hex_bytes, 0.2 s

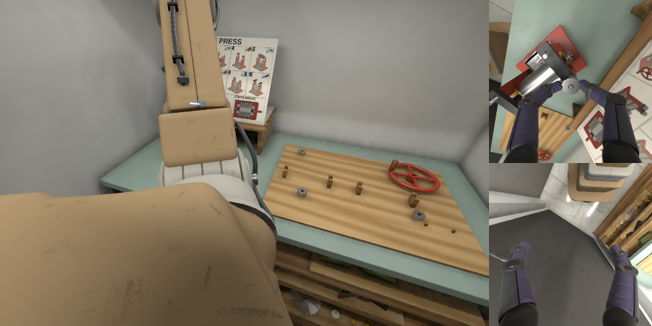R 350 181 -249, 0 100 0, -17 0 99, 126, tips 0 -74 146, 0 74 147. L -153 274 665, -1 100 0, -16 0 99, 23, tips 0 20 146, 0 -19 146. Base. Head 80 36. Camera 479, 0 59 81, 100 0 0

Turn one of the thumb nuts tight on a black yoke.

8008008008008008000008008008008008008007FF7F88018007F1D8BEFD800800800800800800800800800800800
